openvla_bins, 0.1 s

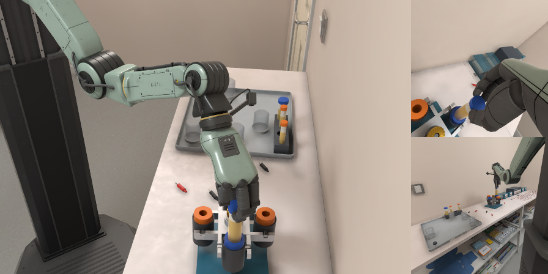R 63 137 921, -1 82 57, 37 53 -76, 26, tips 20 34 148, 30 80 149, 8 80 149, -13 52 68. Base. Camera 883, 0 -81 -58

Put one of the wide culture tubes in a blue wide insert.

128 137 134 128 128 128 26 128 128 128 128 128 128 128 128 128 128 128 128 128 128 128
